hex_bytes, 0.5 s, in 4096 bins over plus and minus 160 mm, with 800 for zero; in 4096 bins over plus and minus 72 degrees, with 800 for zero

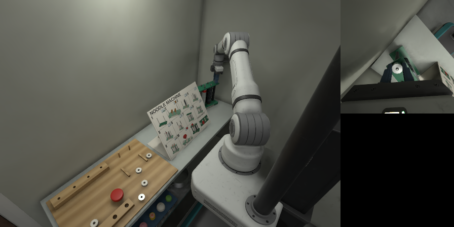R 315 601 1153, 1 100 0, 10 0 -100, 27. Base. Camera 793, -2 61 79, 100 3 0

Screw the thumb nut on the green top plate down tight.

7FD7FB7FB7FC80165E9E8800800800
